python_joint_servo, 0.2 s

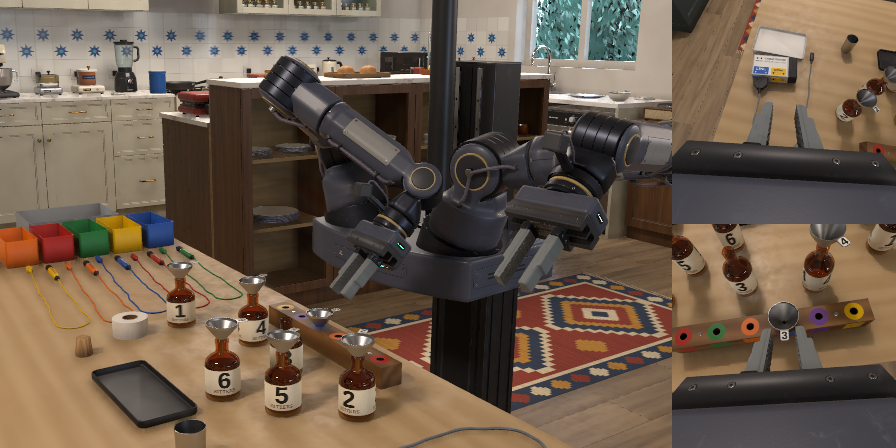R joints -36 77 41 94 78 -87 133, 386 180 92, 69 -12 -71, -18 -98 0, 26. L joints -76 -61 -77 90 110 -50 -13, 461 585 221, 74 0 -67, 0 -100 0, 26. Torso joints 541. Camera 1227 1161 499, -63 -75 -22, -77 64 1
right.servo_j([-0.630, 1.342, 0.710, 1.648, 1.368, -1.519, 2.315])
right.gripper.move(0.026)
left.servo_j([-1.327, -1.057, -1.348, 1.579, 1.921, -0.880, -0.236])
left.gripper.move(0.026)
torso.move(0.541)

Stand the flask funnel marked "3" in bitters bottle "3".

right.servo_j([-0.630, 1.341, 0.712, 1.644, 1.371, -1.519, 2.311])
left.servo_j([-1.328, -1.058, -1.348, 1.578, 1.921, -0.880, -0.236])
